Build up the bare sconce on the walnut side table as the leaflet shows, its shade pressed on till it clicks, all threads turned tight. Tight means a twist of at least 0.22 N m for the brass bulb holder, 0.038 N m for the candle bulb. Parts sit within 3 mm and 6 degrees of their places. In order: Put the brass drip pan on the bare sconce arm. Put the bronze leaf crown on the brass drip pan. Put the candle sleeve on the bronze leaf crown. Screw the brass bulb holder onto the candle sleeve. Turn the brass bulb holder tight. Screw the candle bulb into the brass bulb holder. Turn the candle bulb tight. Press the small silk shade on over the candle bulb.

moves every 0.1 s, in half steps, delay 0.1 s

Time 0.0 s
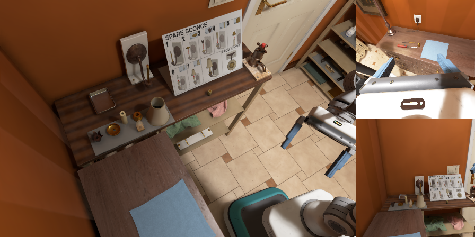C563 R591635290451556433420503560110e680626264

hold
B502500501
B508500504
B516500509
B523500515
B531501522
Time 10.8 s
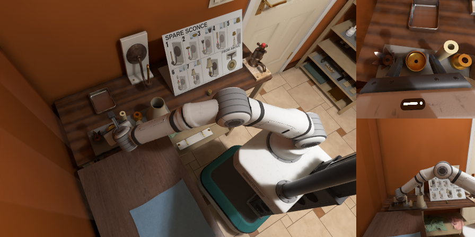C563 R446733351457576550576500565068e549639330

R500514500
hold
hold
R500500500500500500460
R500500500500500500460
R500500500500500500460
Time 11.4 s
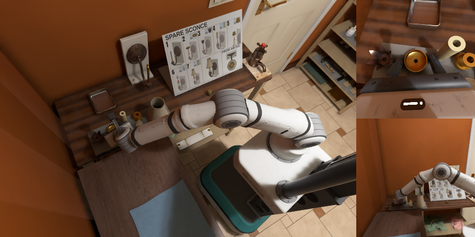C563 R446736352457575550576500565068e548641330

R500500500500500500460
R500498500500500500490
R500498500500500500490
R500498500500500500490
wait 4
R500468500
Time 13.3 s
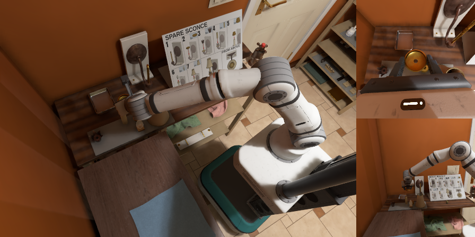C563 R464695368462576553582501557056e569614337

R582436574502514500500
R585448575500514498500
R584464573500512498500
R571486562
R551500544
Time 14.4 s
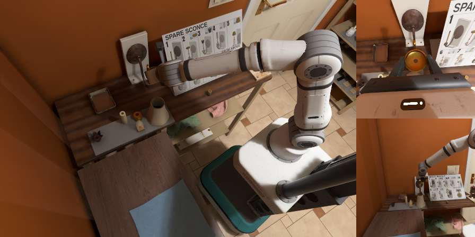C563 R490683392469575558588500548056e591599345

R478502540
R471504554
R471502552
R477502542
R481504533
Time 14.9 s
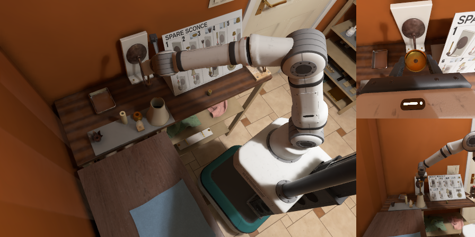C563 R484683402469576558588500548056e586603349

R488508519
R494510510
R497510505
R498510502
R500512500
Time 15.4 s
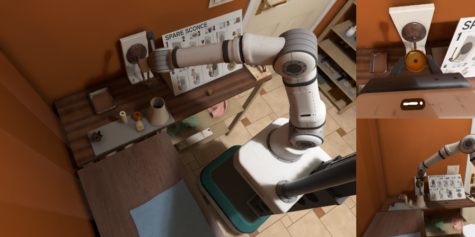C563 R482686406469575558588500548056e582605352

R502512500
hold
hold
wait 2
R500500498
R500516498
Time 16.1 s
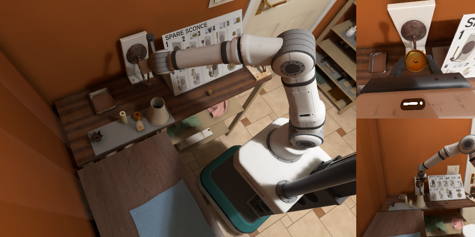C563 R482688406469575558588500548056e582606352

R500548498
R500578500
R500600500
R502594500
R502582500
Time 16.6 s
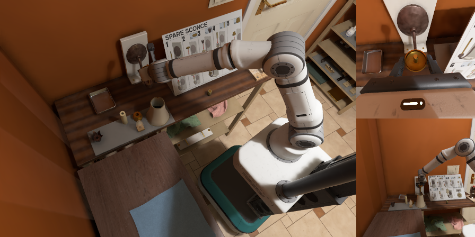C563 R481702406469575558588500548056e576610353

R502564500
R500544500
R500522500
R500508498
R502502498500500502513
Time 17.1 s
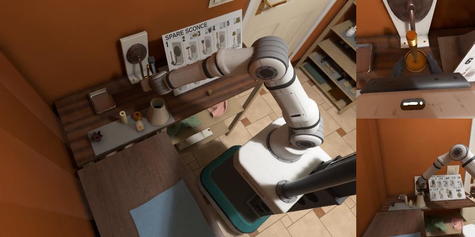C563 R482717406469576558588500548056e570615355

hold
hold
R500498500
hold
hold
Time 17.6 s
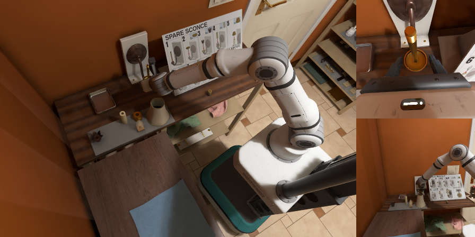C563 R482717406468575558588500548069e570615355

hold
R510478479
R517458455500498500500
R502452426502492500500
R473464408502484502497
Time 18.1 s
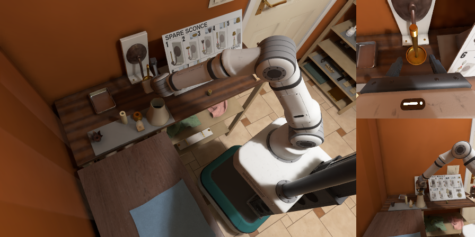C563 R484712400467575557587500549069e573612352

R437484402502476502500
R419498404505472503500
R409510406505470503500
R407512406503470503500
R407512408503470505500
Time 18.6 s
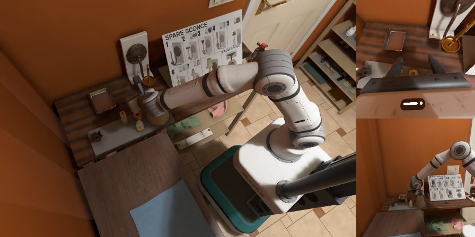C563 R466710375454572551574499567066e570613342

R407510408503470505500
R407512406503470505500
R409510406503470505500
R411512405503470505500
R417516414501472506500
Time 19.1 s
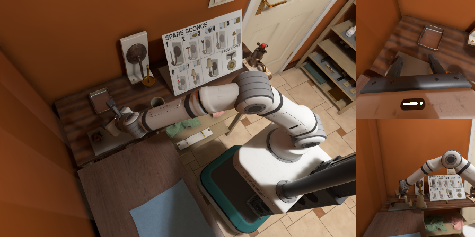C563 R443712350439569540554499584066e559624334

R439530440501480504500
R466538469500488502500
R487528489
hold
R500500500
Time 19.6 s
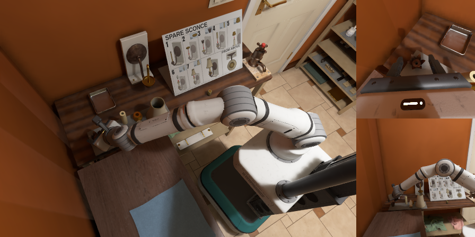C563 R432719339433567532543500590066e551635329

hold
R500504502
R493526506
R487550507
R487556507
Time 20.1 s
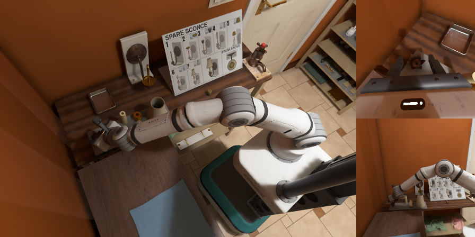C563 R431722339433567532543500590066e551637329

R493540504
R498518500
hold
R500500500
R502498500500500502495
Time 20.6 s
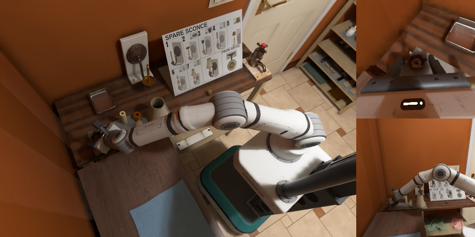C563 R429730340433567532543500590066e547643330

hold
R500500500500500500500
R500500500500500500495
hold
R500500500500500500495
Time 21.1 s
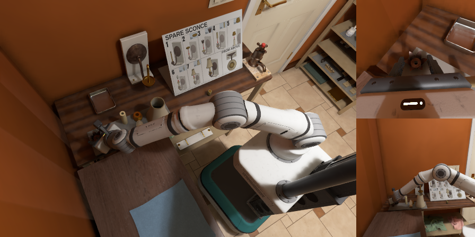C563 R429730340433566532543500590058e547643330

hold
R500500500500500500495
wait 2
R500470500
R505438505500502498500
R523414528500508500500
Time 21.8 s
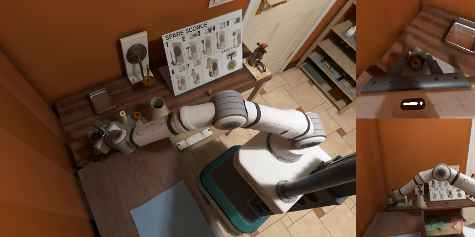C563 R429728340433567532543500590057e548642330

R543414554500516500500
R558420573500524500500
R566428582500528500500
R568432585500528500500
R571434586500528500500
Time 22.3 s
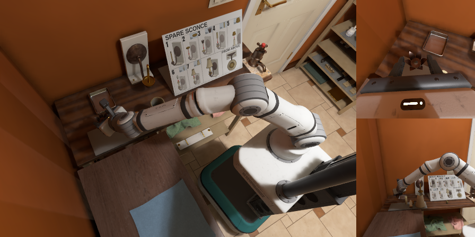C563 R440708354438567542556500583057e558626334

R571432588502528500500
R571432586502528500500
R570432585500528500500
R570434585500530500500
R571434586500530500500
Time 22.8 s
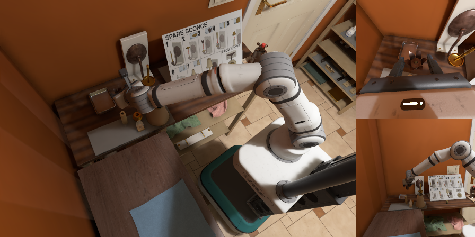C563 R458691376450567555574500567057e571612341

R571438586502528500500
R573450588502522500500
R571466586500516500500
R560484573500510500500
R543496552
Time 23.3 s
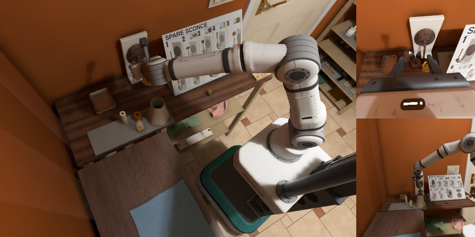C563 R476677399463566565587500550057e583604347

R522500526
R509500510
hold
hold
R498506500
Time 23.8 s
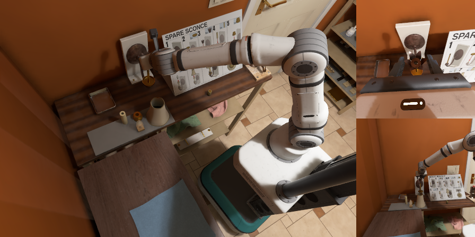C563 R482677406464566566588500548057e586602349

R498512500
R498514502
R498512502
R500510500
R500510500
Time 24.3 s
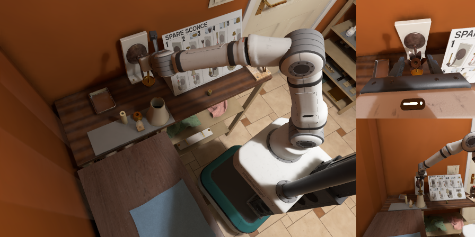C563 R482680406464566566588500548057e585603350

R500506500
R500502500
hold
hold
R502530500
R502564500
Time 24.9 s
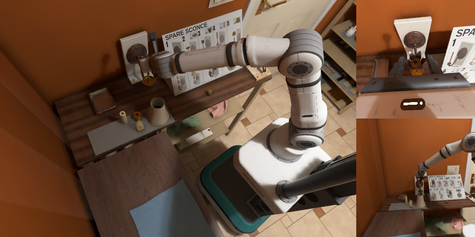C563 R481681406464566566588500548057e584604350

R500590500
R500594500
R500586500
R500572500
R502550500
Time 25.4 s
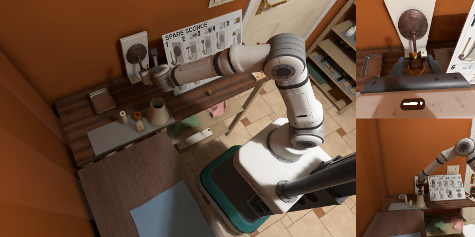C563 R482702406464567566588500548057e576609352

R502530500
R502512500
R500504500500500500510
R500500500500500500509
hold
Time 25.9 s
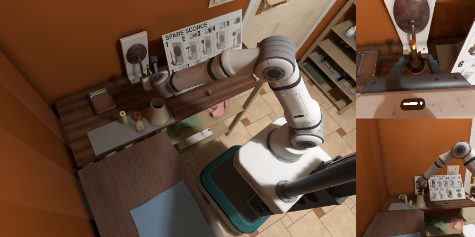C563 R482709406464567565588500548057e573612353

hold
hold
hold
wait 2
R510480479
R517460457
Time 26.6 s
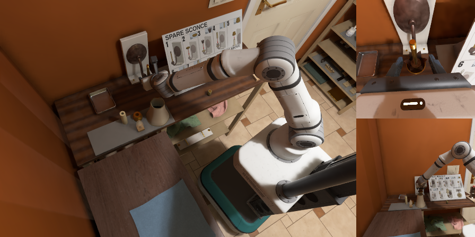C563 R482709406464567565588500548066e573612353

R508452428
R488464410500500500492
R458486403
R436504406500498500500
R424518409
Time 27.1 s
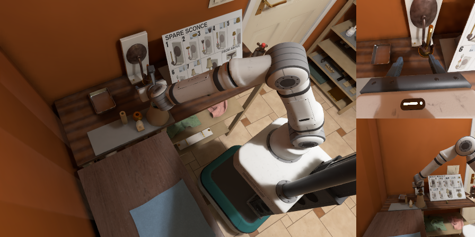C563 R479701386464566565588500548061e576608344

R420522411500498500492
R423524413500498500500
R429526420500498500492
R451536446
R475542471
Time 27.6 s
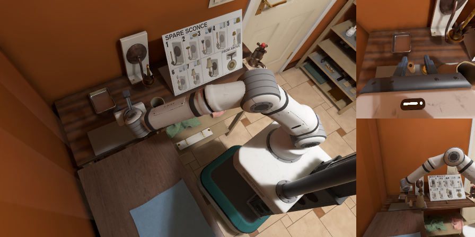C563 R459707364463567565587500549042e562621333

R492528492
hold
hold
R502500500500498500497
R500500500500500500497
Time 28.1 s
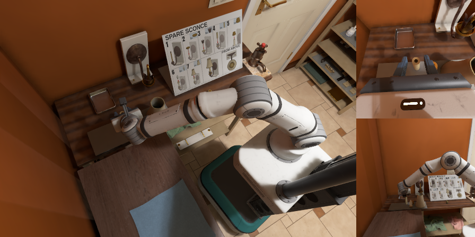C563 R457712362463567565587500549042e558626331

R500502502
R496520509
R493538516
R493548514
R494544510
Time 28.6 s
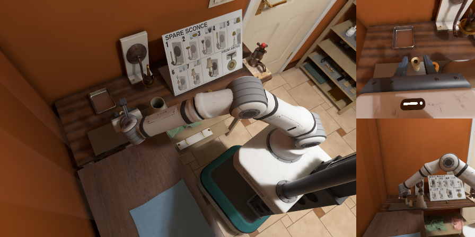C563 R456717364463567565587500549039e556628332

R497536505
R498524502
R500512500
hold
hold
